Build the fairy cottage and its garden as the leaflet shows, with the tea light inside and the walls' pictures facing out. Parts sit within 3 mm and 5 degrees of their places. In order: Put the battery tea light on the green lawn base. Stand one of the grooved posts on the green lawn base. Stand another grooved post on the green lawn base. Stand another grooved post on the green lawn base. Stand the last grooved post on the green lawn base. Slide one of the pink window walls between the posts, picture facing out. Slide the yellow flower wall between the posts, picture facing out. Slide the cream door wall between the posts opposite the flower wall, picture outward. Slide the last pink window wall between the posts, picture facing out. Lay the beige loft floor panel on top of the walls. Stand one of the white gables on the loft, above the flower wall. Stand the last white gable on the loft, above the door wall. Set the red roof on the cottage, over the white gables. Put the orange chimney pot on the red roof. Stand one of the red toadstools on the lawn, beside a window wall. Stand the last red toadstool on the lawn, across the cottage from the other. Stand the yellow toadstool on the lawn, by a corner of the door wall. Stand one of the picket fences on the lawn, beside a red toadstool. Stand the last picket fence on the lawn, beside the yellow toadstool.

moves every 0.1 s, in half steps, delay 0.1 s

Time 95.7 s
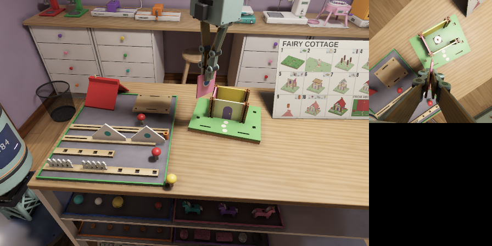C541 R525586414497600499568501427004e423443403

R620488535502446496500
R614496534500448494500
R608506534500452494500
R588520528500462494500
R567530521502474494500
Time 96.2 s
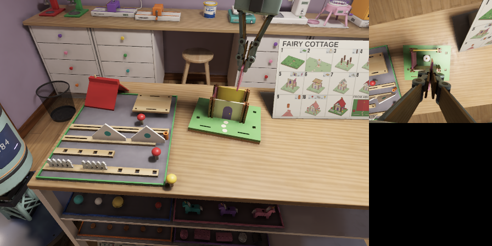C541 R555584423497600499594502466004e443464409

R539532513502486494500
R518528505
R504518502
hold
hold
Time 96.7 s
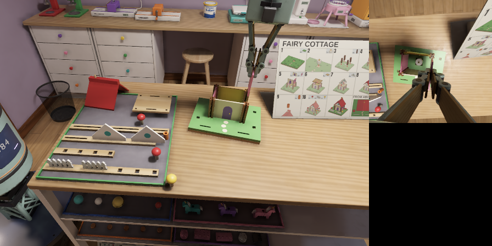C541 R562590425499600499597500475004e450474410

hold
R500512498502498500500
R498522496504498498500
R498526496506500496500
R498522496508500497500
